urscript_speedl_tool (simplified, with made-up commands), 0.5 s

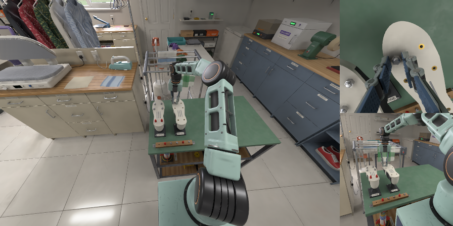R 40 609 677, 0 100 0, 99 0 -14, 24. Base. Camera 782, 0 74 67, 100 0 0

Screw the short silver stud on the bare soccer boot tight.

speedl(in_tool([0.000, 0.000, 0.000, 0.00, 0.00, -0.24]), a=5)
rq_move(255)
set_base([0.000, 0.000, 0.000])
